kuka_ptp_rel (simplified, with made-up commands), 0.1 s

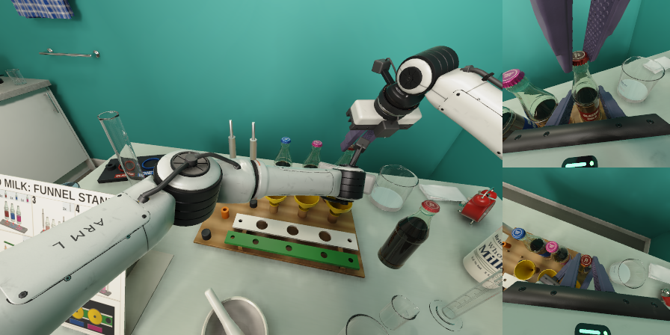R joints 83 24 -63 69 62 -83 25, 693 -151 220, 49 12 -86, 24 -97 0, 28. L joints 83 -14 -105 49 -146 49 -98, 704 -152 115, 83 -19 -53, -23 -97 0, 57. Torso joints 396. Base. Head 12 38. Camera 154 18 528, 77 16 -61, 21 -98 0

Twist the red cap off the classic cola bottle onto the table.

R: PTP_REL {A1 -0.14, A2 0.37, A3 0.74, A4 -1.24, A5 2.27, A6 0.57, A7 -6.87}
R: GRIP(18.3)
L: GRIP(48.9)
